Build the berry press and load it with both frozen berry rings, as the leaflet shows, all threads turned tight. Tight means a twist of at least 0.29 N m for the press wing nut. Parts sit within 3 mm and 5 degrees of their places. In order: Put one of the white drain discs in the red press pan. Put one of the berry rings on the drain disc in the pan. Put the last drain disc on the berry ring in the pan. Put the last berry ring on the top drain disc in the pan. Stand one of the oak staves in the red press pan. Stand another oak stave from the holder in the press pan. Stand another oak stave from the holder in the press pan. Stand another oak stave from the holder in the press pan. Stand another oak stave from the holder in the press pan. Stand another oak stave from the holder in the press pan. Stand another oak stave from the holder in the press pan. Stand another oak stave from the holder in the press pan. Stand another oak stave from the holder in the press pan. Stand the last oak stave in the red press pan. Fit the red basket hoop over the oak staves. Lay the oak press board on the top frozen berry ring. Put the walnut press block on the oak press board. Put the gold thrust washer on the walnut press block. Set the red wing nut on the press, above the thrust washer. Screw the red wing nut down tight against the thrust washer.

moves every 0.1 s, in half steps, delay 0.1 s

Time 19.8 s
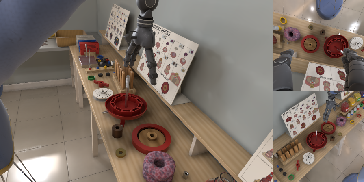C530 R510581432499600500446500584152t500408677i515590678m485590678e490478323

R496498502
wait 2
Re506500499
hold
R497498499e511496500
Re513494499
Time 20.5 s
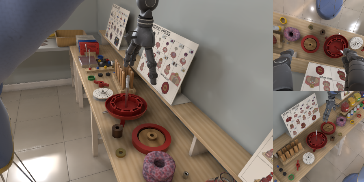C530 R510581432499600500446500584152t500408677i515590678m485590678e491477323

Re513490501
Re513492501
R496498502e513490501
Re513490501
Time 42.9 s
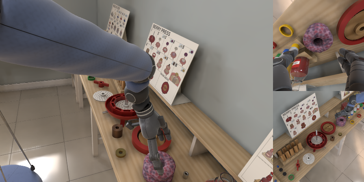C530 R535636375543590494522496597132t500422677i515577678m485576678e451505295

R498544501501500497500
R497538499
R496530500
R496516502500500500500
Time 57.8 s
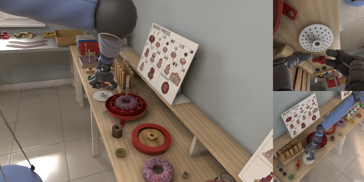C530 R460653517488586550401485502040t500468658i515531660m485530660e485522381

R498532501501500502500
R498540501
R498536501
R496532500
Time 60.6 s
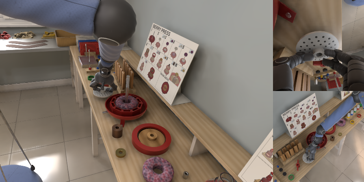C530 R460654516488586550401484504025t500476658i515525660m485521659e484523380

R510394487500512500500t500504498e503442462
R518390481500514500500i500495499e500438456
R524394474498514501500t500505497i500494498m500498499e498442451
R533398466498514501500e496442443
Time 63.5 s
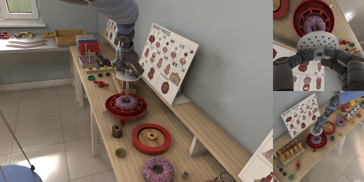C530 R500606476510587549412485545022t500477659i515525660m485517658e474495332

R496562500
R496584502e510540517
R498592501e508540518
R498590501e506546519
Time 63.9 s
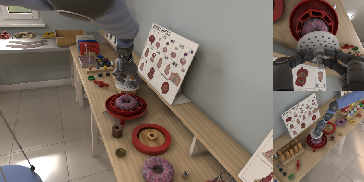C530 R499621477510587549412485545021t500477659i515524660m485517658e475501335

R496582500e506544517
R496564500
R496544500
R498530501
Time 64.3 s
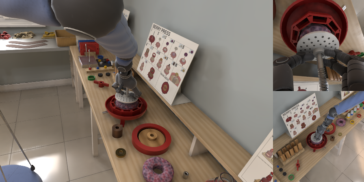C530 R499638476510587549412485545021t500477659i515524660m485517658e477509339

R497526499
R498514501
hold
hold
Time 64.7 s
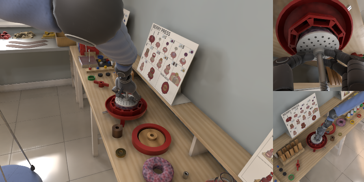C530 R500643477510586549412485545021t500477659i515524660m485517658e477513340

R496496500
hold
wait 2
Rt500503498i500496499
Rt500500501i500499500
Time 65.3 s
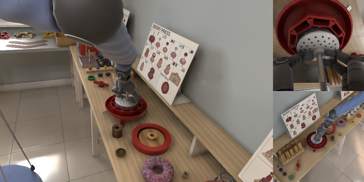C530 R499643476510586549412485545021t500477659i515524660m485517658e477513340

Rt500498500i500501500m500502500
R498492501t500497500i500503500m500503500
R497472499t500496499i500504499m500505500
R492454492t500492500i500508500m500511501
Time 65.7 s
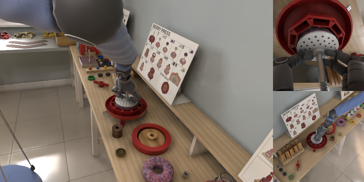C530 R499643476510586549412485545025t500475659i515526660m485518658e477513340

R479458459497502499500t500488504i500515511m500519509e483478453
R468472424497506499500t500485513i500521518m500523519e470482428
R472482403497508499500t500475517i500521514m500528517e459488409
R485484397497508499500t500472513i500521507m500522509e453494409
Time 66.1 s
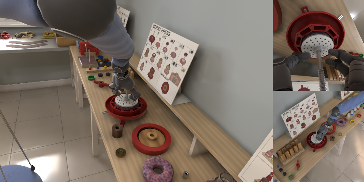C530 R496635468512587548413486547054t500463664i515541670m485537668e473508330

R499488400497508499500t500471506i500527502m500527503e451496415
R511492401497508499500t500478501i500520501m500522501e450494417
R521494401496506500500t500485499i500515500m500517500e451492425
R529494404495506498500t500493499m500508500
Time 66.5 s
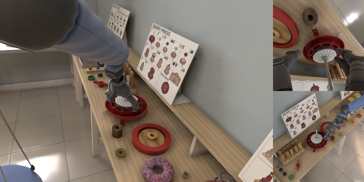C530 R495633448515587546415488552111t500432677i515567678m485564678e463506311

R536498405495508498500i500503500
R542500407497508499500
R546498412497506499500e458500451
R550498412497506499500e465494461
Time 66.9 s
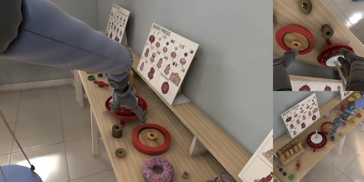C530 R504633425519588543418490557132t500422676i515577678m485576678e452506297

R553500413497508497500
R554502415497508497500
R551504414496508500500
R552502415497508499500
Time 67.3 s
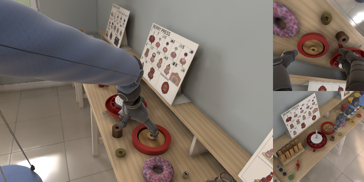C530 R516634405522589540421492561132t500422676i515577678m485576678e444506288

R553506413497508497500
R553510413497506497500
R551514418495508498500e495496494
R548520426497508497500
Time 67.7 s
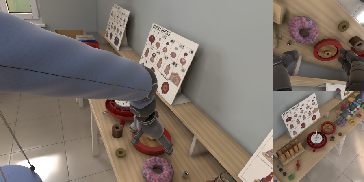C530 R528636386524589538424493565132t500422676i515577678m485576678e439507284

R530530454
R508536479497502499500
R499520498
R496504502
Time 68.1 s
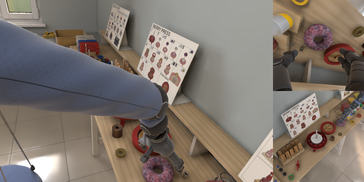C530 R535643375526590535426495568132t500422676i515577678m485576678e440507284

hold
hold
hold
hold
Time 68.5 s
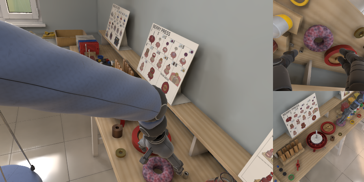C530 R535644375527590535427495568132t500422676i515577678m485576678e440507285

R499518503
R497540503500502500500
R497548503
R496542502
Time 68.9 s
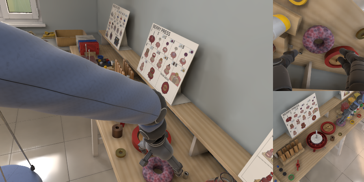C530 R535648376527590535427495568132t500422676i515577678m485576678e442508286

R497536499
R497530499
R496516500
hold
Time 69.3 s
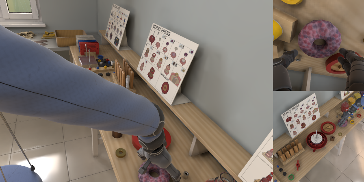C530 R535657376527590535427495568132t500422676i515577678m485576678e445511290

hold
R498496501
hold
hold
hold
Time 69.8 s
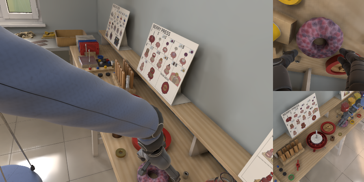C530 R535658376527590535427495569132t500422676i515577678m485576678e446511290

R496474502
R496450500
R495436498500494500500
R495438498500486500500
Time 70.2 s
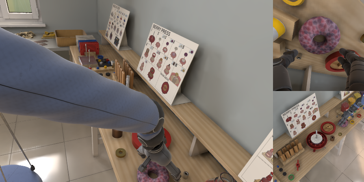C530 R535652376527590535427495568132t500422676i515577678m485576678e443510288

R490458493500478500500
R488478492500470500500
R486492489501466502500
R488494488501466502500
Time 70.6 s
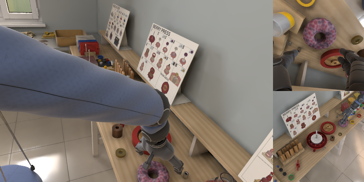C530 R533644374520590539416496554132t500422676i515577678m485576678e440508284

R488496488500466500500
R487494490500466500500
R487496490500470500500
R489496494500476500500
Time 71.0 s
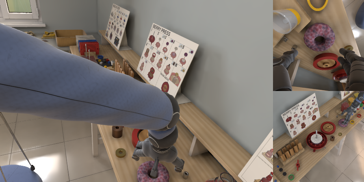C530 R531644371510590543405496531132t500422676i515577678m485576678e440508285

R492496497500486500500
hold
hold
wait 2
R496518502498500501500e519500518
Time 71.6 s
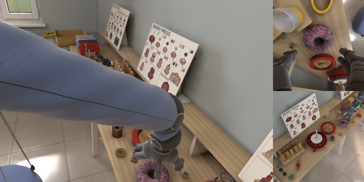C530 R530644371506590544403496522132t500422676i515577678m485576678e441508285

R495538502
R495546504
R496544500
R497536499
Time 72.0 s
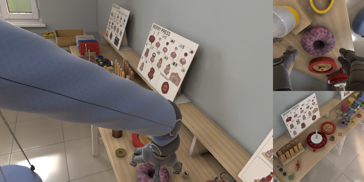C530 R529651371505590543403495522132t500422676i515577678m485576678e444509289

R496528500
R497514499
hold
R498496501
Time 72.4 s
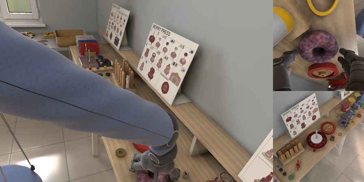C530 R529658371505590543403495522132t500422676i515577678m485576678e447511291

R496496502
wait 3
Rt500507500i500495500m500496500
hold
Ri500495500m500496500
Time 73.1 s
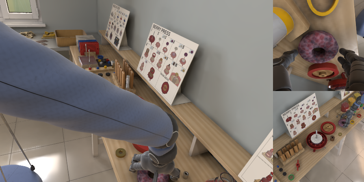C530 R529658371506590543403495522130t500423676i515576678m485576678e447511291

Rt500498500i500495500m500495500
Rt500497500i500495500
Ri500495500m500495500
Ri500499500m500495500
Rm500495500
Rm500495500
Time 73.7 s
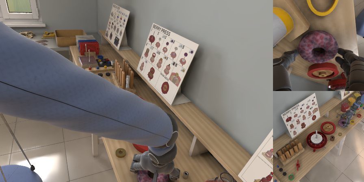C530 R529658371506590543403495522121t500425676i515569678m485568678e447511291

Rm500495500
Rm500495500
Rm500495500
Rm500499500
Rt500509501i500495501m500496500
Rt500516501i500490501m500491500
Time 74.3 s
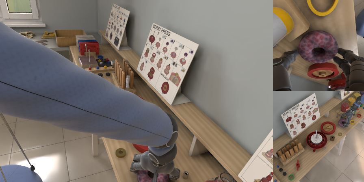C530 R529658371506590543403495522118t500425676i515569678m485562678e447511291

Rt500520501i500486501m500487500
Rt500517501
Rt500518501i500484501m500486500
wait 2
R498476501
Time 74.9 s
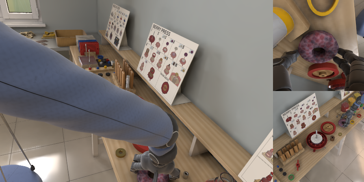C530 R529658371506590543403495523113t500429677i515568678m485560678e447511291

R496454502
R495436509500498500500
R491430519500494500500
R486422543500490500500
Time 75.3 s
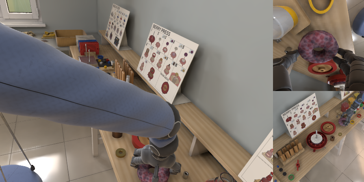C530 R529649372505590543402496522113t500429677i515568678m485560678e444509288

R478422564499488503500
R478424582499488503500
R476430588500486500500
R472434589500486500500
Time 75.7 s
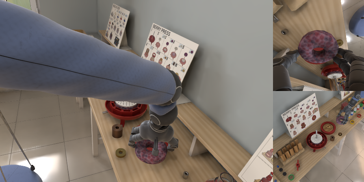C530 R525636384502590543401495515113t500429677i515568678m485560678e444506288

R470436590501488502500e530484528
R472438594501488502500e535482535
R472440594500486500500e535482539
R470442594500486500500e537484538
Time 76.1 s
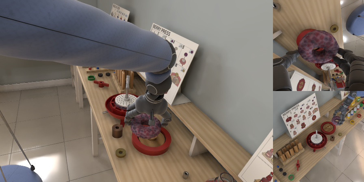C530 R519622405498590543400495505113t500429677i515568678m485560678e449503293

R469444593500488500500e536482541
R471444592501488502500e537482545
R472444594501488502500e539482548
R470448594500488500500e539482553
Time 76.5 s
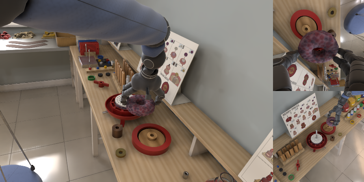C530 R513610425494590543400495495113t500429677i515568678m485560678e456499301

R470448594500488500500e539478559
R470448594500488500500
R471450596500488500500
R469454597500486500500
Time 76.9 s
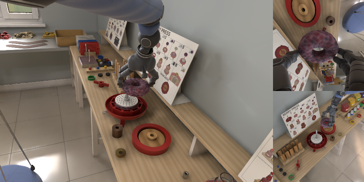C530 R507600446490590542401495487113t500429677i515568678m485560678e464494314

R469456597502486499500e536478571
R467464598503484501500e536478580
R470474594501484502500
R476496574500488500500
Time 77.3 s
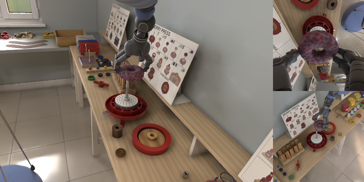C530 R500593467485590541403495476113t500429677i515568678m485560678e472489329

R485512544502490499500
R492512517502494499500
R496502502
hold
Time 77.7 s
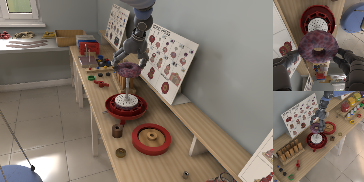C530 R498595475482590540405495470113t500429677i515568678m485560678e477489339

hold
hold
R495512504
R494530505
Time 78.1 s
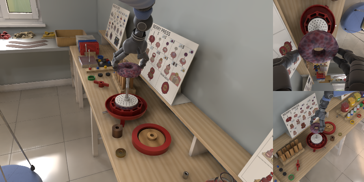C530 R498595475483590541405495470113t500429677i515568678m485560678e477490339

R493546503
R496552502e505526511
R497566499e506530513
R498578501
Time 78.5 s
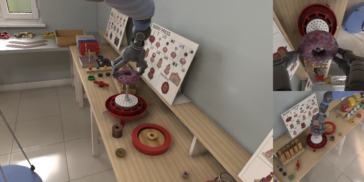C530 R498607476482590541405495470113t500429677i515568678m485560678e478494341

R497586499
R497580499e507540515
R497564499e506532513
R496542500e505522511
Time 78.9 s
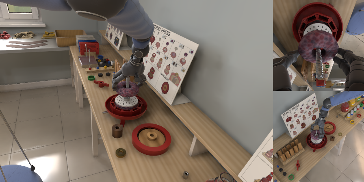C530 R498625476482590540405495470113t500429677i515568678m485560678e479502345

R496520500e502514505
hold
hold
hold
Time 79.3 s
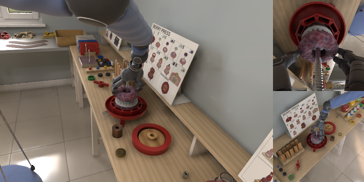C530 R497630476483590541405495470113t500429677i515568678m485560678e480505346

hold
R500508500
R502520499
R500524500
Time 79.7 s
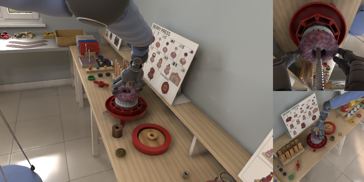C530 R498632476483590541405495470113t500429677i515568678m485560678e480505346

R497522499
R497512499
R497500499
hold
